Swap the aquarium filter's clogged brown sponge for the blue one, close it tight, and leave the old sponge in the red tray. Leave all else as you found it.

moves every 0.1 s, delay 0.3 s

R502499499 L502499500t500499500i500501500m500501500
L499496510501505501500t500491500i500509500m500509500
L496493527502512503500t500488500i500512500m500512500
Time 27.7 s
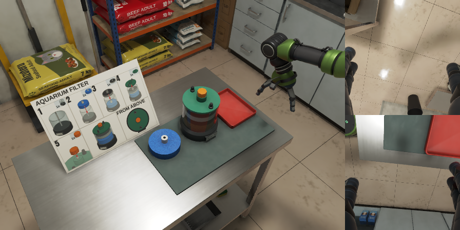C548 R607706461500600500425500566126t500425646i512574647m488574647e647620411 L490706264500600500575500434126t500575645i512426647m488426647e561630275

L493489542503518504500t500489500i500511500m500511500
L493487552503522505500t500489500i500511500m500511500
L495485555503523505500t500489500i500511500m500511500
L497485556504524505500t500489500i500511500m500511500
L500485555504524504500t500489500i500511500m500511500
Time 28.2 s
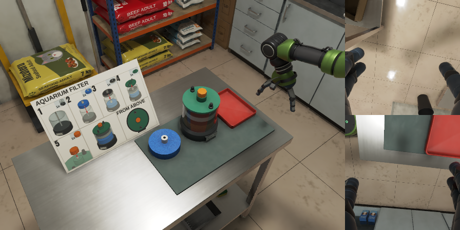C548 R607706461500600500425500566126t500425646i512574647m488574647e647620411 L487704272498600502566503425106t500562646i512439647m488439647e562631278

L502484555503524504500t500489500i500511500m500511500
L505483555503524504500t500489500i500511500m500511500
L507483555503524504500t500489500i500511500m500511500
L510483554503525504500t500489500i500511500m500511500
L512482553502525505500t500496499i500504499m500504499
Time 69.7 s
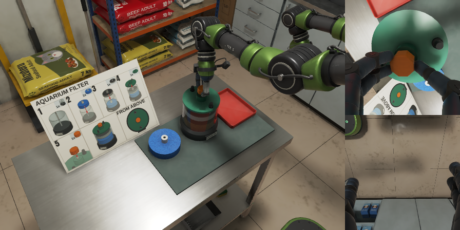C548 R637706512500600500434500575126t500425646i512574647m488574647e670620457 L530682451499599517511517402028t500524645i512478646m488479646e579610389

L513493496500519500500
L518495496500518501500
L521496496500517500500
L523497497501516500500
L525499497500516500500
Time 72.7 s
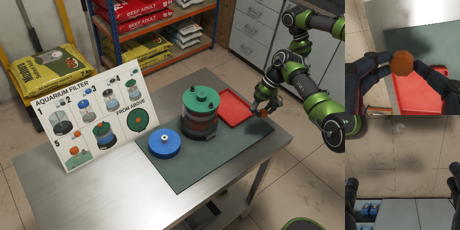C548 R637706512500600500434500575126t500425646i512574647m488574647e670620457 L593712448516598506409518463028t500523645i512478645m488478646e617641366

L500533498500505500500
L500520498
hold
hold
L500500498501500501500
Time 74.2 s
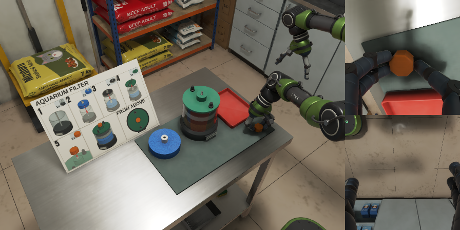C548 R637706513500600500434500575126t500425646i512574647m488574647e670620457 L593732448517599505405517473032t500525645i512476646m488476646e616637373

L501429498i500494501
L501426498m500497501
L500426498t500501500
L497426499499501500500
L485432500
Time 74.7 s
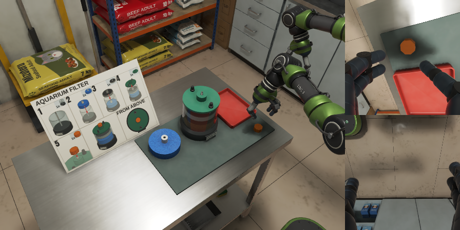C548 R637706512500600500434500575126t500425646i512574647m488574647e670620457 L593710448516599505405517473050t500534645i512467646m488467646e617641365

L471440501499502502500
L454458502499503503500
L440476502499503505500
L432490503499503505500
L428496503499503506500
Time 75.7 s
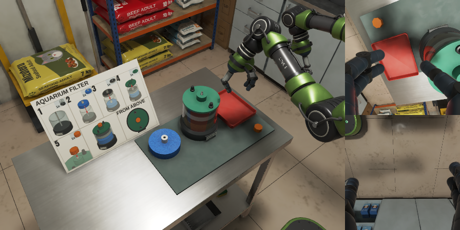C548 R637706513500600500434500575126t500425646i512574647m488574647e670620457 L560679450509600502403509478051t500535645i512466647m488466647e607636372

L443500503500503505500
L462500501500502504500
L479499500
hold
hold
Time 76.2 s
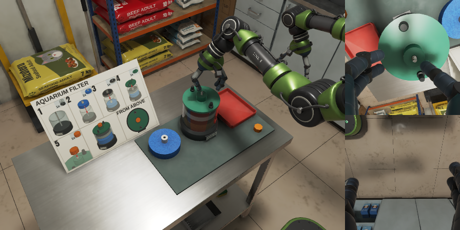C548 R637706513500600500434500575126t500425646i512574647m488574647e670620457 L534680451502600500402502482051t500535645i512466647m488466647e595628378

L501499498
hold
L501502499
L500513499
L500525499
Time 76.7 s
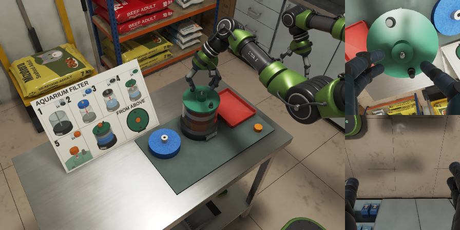C548 R637706512500600500434500575126t500425646i512574647m488574647e670621457 L530679451500600500402500482051t500535645i512466647m488466647e593626379

L500531498
L501530498
L501520498
hold
hold
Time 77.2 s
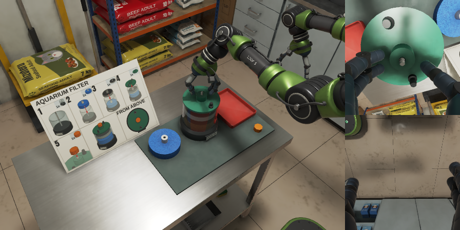C548 R637706512500600500434500575126t500425646i512574647m488574647e670620457 L530687451500600500402500482051t500535645i512466647m488466647e593626380

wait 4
L500499499
hold
hold
hold
Lt500496500i500505500m500505500
L500499498t500488500i500513500m500513500
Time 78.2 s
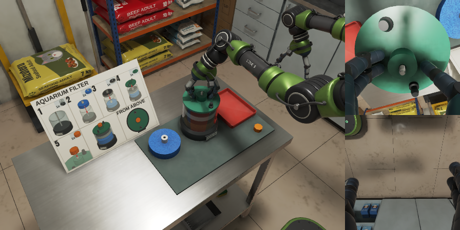C548 R637706512500600500434500575126t500425646i512574647m488574647e670620457 L530691451500600500402500482051t500535645i512466647m488466647e592626380

Lt500488500
hold
Lt500498499i500503499m500502499
Lt500495498i500505498m500503498
Lt500494498i500506498m500504498
Lt500492498i500508498m500506499
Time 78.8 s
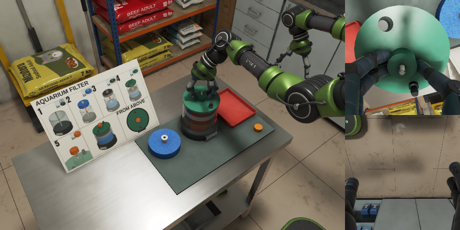C548 R637706512500600500434500575126t500425646i512574647m488574647e670620457 L530691451500600500402500482033t500526645i512475647m488476647e592626380

Lt500492498m500506499
L500498499
L501494499i500508498
L501481499
L501466499
L500457498
L501455498t500491498
L501466498m500506498
hold
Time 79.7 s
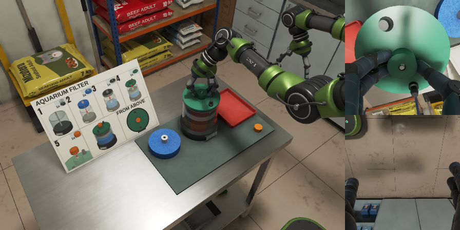C548 R637706513500600500434500575126t500425646i512574647m488574647e670620457 L530687451500600500402500482032t500525645i512476647m488477647e593626380

hold
hold
hold
hold
L500498481
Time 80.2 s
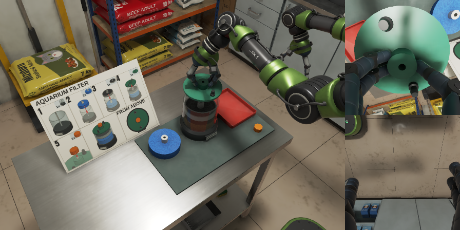C548 R637706512500600500434500575126t500425646i512574647m488574647e670620457 L530675451500600500402500482031t500525645i512475647m488477647e593626380

L499499463
L499500444
L498500434500499500500
L498501428
L498501427
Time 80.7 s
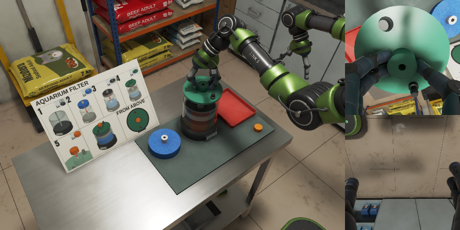C548 R637706513500600500434500575126t500425646i512574647m488574647e670621457 L530675445500600500402500482031t500525645i512475647m488477646e593629376

L499503427
L499507430
L500522440499499500500
L500539455
L500555474
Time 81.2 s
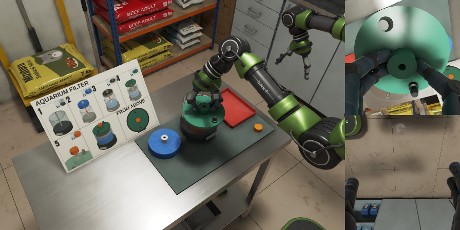C548 R637706512500600500434500575126t500425646i512574647m488574647e670620457 L530676417500600500402500481031t500525645i512475647m488477646e600641357

L501564489
L501568499
L502570503
L502567505
L502563504
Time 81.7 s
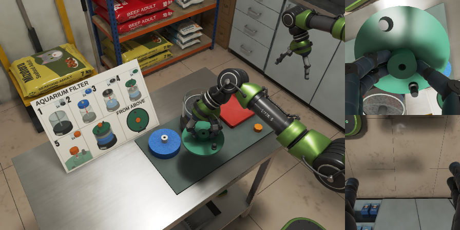C548 R637706512500600500434500575126t500425646i512574647m488574647e670620457 L530694404500600499402500480031t500525645i512475647m488477646e606646345

L501553502
L501543501
L501535500
L501529500501500500500
L501520499
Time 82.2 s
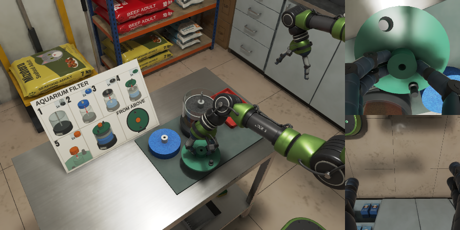C548 R637706512500600500434500575126t500425646i512574647m488574647e670620457 L530720405500600499402500480031t500525645i512475647m488477646e605646347

hold
hold
hold
L501499499
hold
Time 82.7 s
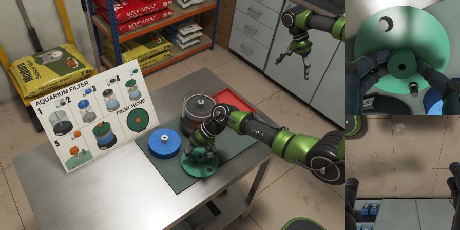C548 R637706512500600500434500575126t500425646i512574647m488574647e670620457 L530730405500600500402500481031t500525645i512475647m488477646e603645349

hold
hold
L501499500
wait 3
Lt500496499i500505499m500503500
L500499499500499500500t500499500i500501500m500501500
L500498499t500502500i500498500m500499500
L501495499t500503500i500497500m500497500
L501482499t500504500i500496500m500496500
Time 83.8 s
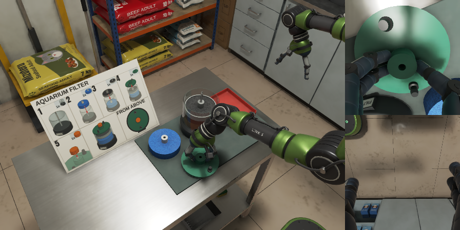C548 R637706512500600500434500575126t500425646i512574647m488574647e670620457 L530730406500600500402500480032t500525645i512475647m488477647e603645349

L501466499t500504500i500496500m500495500
L500450499i500498500
L501440499
L501435499
L501433499500501500500
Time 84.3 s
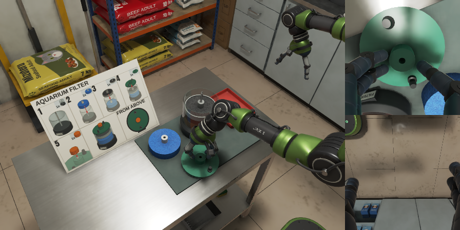C548 R637706512500600500434500575126t500425646i512574647m488574647e670620457 L530723406500600500402500480042t500530646i512470647m488472647e604645348

L501432500
L501433501
L501436511
L501443523
L502458539
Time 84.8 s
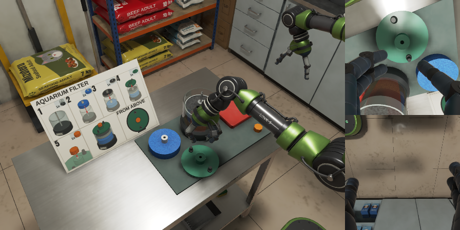C548 R637706512500600500434500575126t500425646i512574647m488574647e670620457 L530698406500600500402500480043t500531646i512470647m488470647e606646345

L502475552500501500500
L503488561
L503495565500501500500
L503498566
L503500565500501500500
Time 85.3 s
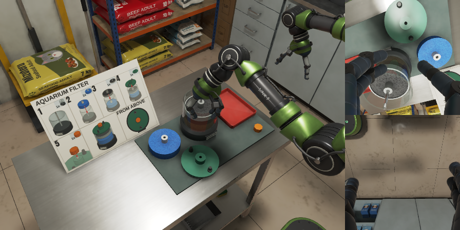C548 R637706512500600500434500575126t500425646i512574647m488574647e670620457 L530680419500600500402500481043t500531646i512470647m488470647e601643354

L503500559
L503499551
L502499533
L501499517
hold
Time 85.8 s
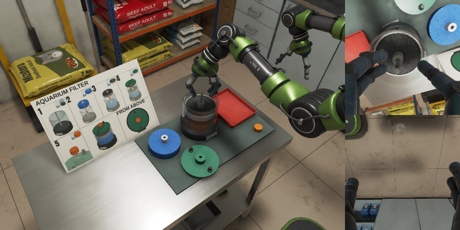C548 R637706512500600500434500575126t500425646i512574647m488574647e670620457 L530680444500600499402500482043t500531646i512470647m488470647e594632373

hold
hold
hold
L501514499t500499500i500502500m500501500
L500530499t500496499i500504499m500504499
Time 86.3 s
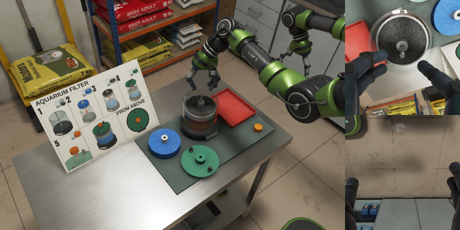C548 R637706512500600500434500575126t500425646i512574647m488574647e670621457 L530680451500600499402500482043t500531646i512470647m488470647e593626380

L500543499t500497500m500503500
L500547498t500497499i500503499m500503499
L501544498t500501500i500501500m500501500
L501536498t500500501
L501523498
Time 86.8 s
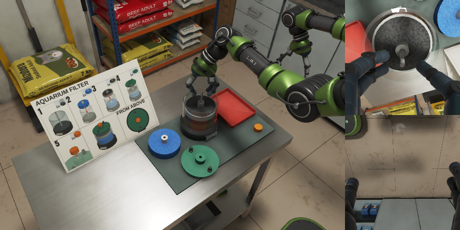C548 R637706513500600500434500575126t500425646i512574647m488574647e670620457 L530689451500600499402500482038t500528645i512473646m488473647e592626380

L501512498
L501504498
Lt500500499
hold
hold
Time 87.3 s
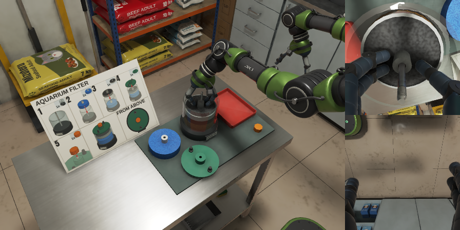C548 R637706512500600500434500575126t500425646i512574647m488574647e670620457 L530701451500600499402500482037t500528646i512474647m488474647e591624382

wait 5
Lt500492500i500508500m500508500
Lt500489500i500512500m500512500
Lt500489500i500512500m500512500
Lt500499500i500502500m500502500
Lt500497498i500503498m500501498
L500499498t500493497i500505497m500503498
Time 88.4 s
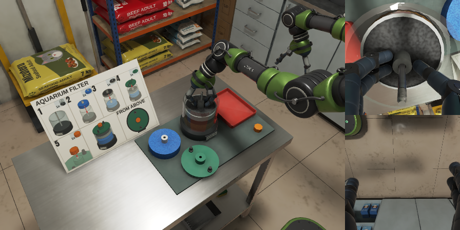C548 R637706512500600500434500575126t500425646i512574647m488574647e670620457 L530701451500600500402500482025t500521645i512480647m488479647e591624382

Li500506497
L500498498i500507498m500504499
L501497498t500494498
L501496498t500497499i500505499m500501500
L501486498
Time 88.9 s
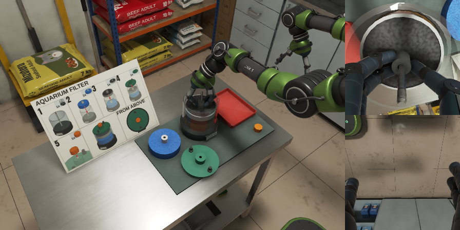C548 R637706512500600500434500575126t500425646i512574647m488574647e670620457 L530701451500600500402500482017t500518644i512482646m488485645e591624382

L501471498
L501455498i500506498
L501444498
L501440498t500495499i500507498m500503499
L501442498
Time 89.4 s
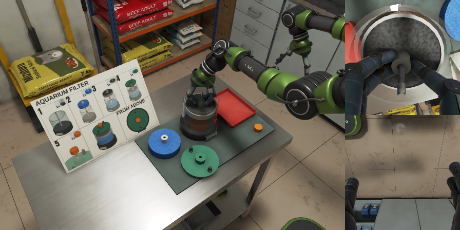C548 R637706513500600500434500575126t500425646i512574647m488574647e670621457 L530698451500600500402500482017t500518644i512482647m488485646e592625381

L501454498t500494498i500508498m500504499
L500471499
L500486499t500493498
Li500508497
hold
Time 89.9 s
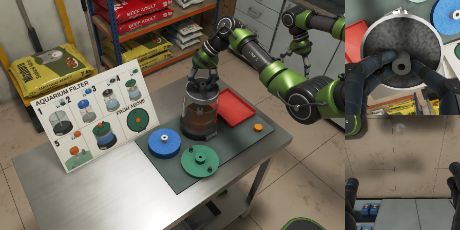C548 R637706512500600500434500575126t500425646i512574647m488574647e670620457 L530676451500600500402500482016t500518645i512483647m488486645e593626379

hold
L515499488500504500500
L530499478500507500500
L545500468500511500500
L553500462500513500500
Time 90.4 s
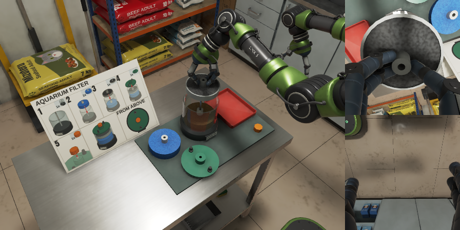C548 R637706513500600500434500575126t500425646i512574647m488574647e670620457 L530673451500600500402500482016t500517645i512483647m488486646e592626380

L558501459500514500500
L559501458500514499500
L559503458500515499500
L557508459500515499500
L548523465500512499500
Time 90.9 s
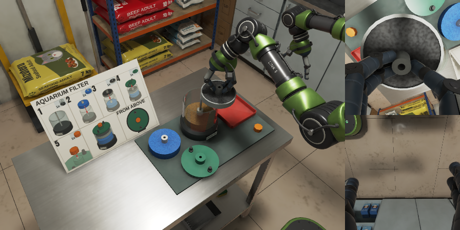C548 R637706512500600500434500575126t500425646i512574647m488574647e670621457 L546674440499600500400499496016t500517645i512483647m488486646e604638366

L536540474499509499500
L520555485
L508564494
L500569499500501500500
L497570501
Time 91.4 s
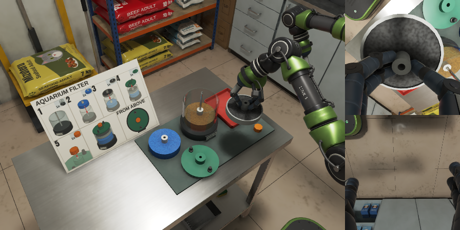C548 R637706512500600500434500575126t500425646i512574647m488574647e670620457 L567680426500600500401500514016t500517645i512483647m488486646e616647347

L496568501
L496563500m500504499
L498553500
L499543499
L500535499
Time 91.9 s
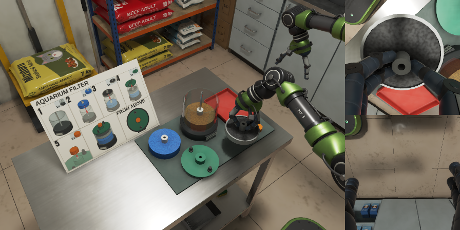C548 R637706513500600500434500575126t500425646i512574647m488574647e670620457 L568707426500600499401500516016t500517645i512483647m488486646e618648343

L500530499
L500520499
hold
hold
hold
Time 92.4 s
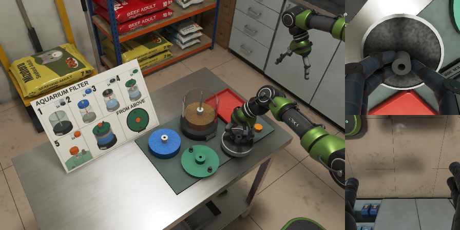C548 R637706512500600500434500575126t500425646i512574647m488574647e670620457 L568725426500600499401500516016t500518645i512483647m488486646e617648346

hold
L500500499t500495498i500506498
L500500499500499500500t500498500i500502500m500501500
L500499499t500501500i500499500m500499500
L500494499t500502500i500498500m500498500
L501481499t500503500i500497500m500496500
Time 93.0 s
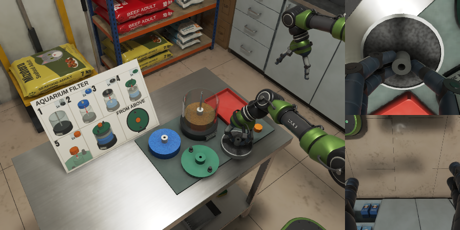C548 R637706512500600500434500575126t500425646i512574647m488574647e670620457 L568728426500600500401500516016t500518645i512483647m488486646e617648346

L501466499t500504500i500496500m500496500
L501451499t500505500i500494499m500492500
L501442498t500504500
L500436499t500503500i500497500m500495501
L500434499500501500500i500499500
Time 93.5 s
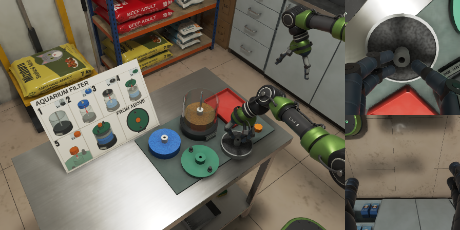C548 R637706512500600500434500575126t500425646i512574647m488574647e670620457 L568722426500600500401500515025t500522645i512478647m488482646e617648345

L500433499m500498500
L498434500m500499500
L490439505502498499500
L480447512505495499500
L467463521509492500500
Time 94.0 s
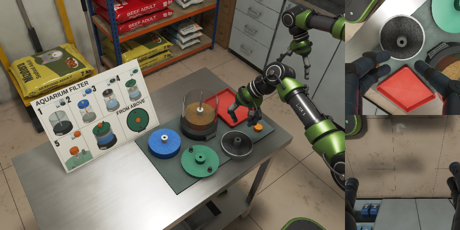C548 R637706512500600500434500575126t500425646i512574647m488574647e670620457 L568696426500600500401500516034t500526645i512475646m488476647e618648343

L457478527512489500500
L451490532515487500500
L447496534516486500500
L446499534516485500500
L447500534516485500500
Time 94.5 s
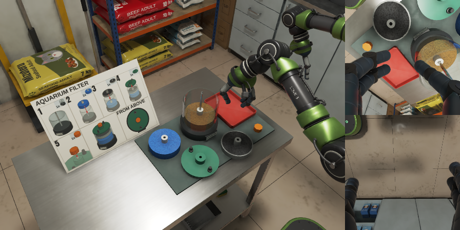C548 R637706512500600500434500575126t500425646i512574647m488574647e670620457 L557680433500600510400499507034t500526645i512475646m488475647e613646350

L452501531515487500500
L458501527513489501500
L472500517509493501500
L485499509
hold
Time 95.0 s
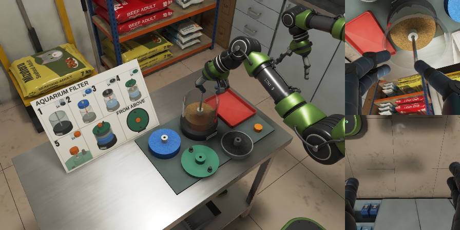C548 R637706512500600500434500575126t500425646i512574647m488574647e670620457 L536680447496595530401500487034t500526645i512475646m488475647e603641360

hold
hold
hold
L500516499
L500532499
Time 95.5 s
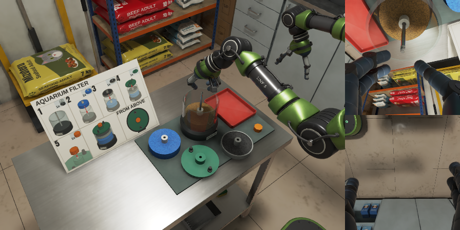C548 R637706512500600500434500575126t500425646i512574647m488574647e670620457 L530680451494593535401500483034t500526645i512475646m488475647e600639363

L501547498
L501553497
L501556497
L501555497
L501549498
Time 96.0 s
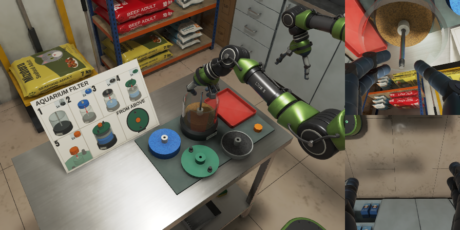C548 R637706512500600500434500575126t500425646i512574647m488574647e670620457 L530690451494593535402500483034t500526645i512475646m488475647e600639363

L501540498
L501525498
L501513498
hold
hold
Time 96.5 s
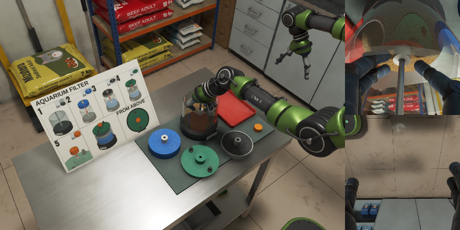C548 R637706512500600500434500575126t500425646i512574647m488574647e670620457 L530710451494593535401500483034t500526645i512475646m488475647e599638364

hold
hold
Lt500492500i500508500m500508500
Lt500488500i500511500m500512500
Lt500489500i500511500m500511500
Lt500499499i500500499m500501499
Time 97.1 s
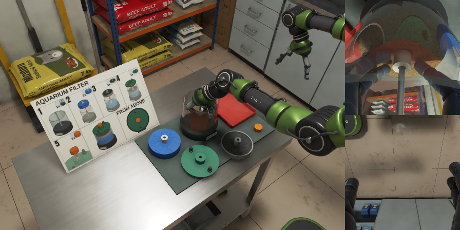C548 R637706512500600500434500575126t500425646i512574647m488574647e670620457 L530712451494593535402500483034t500526645i512475646m488475647e599638364

Lt500497498i500501499m500500499
Lt500495497i500502498m500501498
Lt500496498m500501499
Li500503499
hold
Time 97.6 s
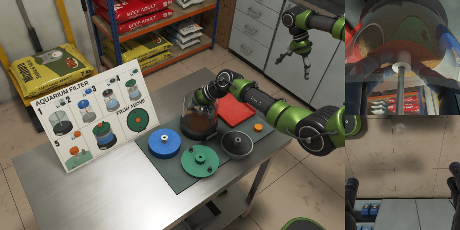C548 R637706512500600500434500575126t500425646i512574647m488574647e670620457 L530712450494593535402500483019t500519645i512481646m488484646e599638364

L501497499t500496499i500504500m500502500
L501488499
L500474499
L500460499t500498500i500503500m500501500
L500451499t500497499i500504499
L501446499m500502499
L501444499t500496499m500503499
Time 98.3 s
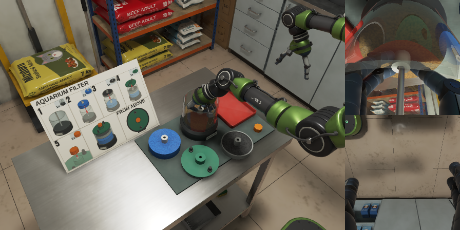C548 R637706512500600500434500575126t500425646i512574647m488574647e670620457 L530709450494593535402500483018t500518645i512481646m488484646e599638364

L501443498t500496499i500505499
L500443499t500495499i500505498
L500445499i500506498m500503499
L500449499
L501459499m500504499
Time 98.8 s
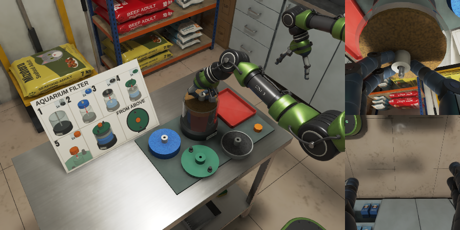C548 R637706512500600500434500575126t500425646i512574647m488574647e670620457 L530689450493593535402500483018t500518645i512481646m488485646e600639362

L501474499
hold
hold
hold
hold
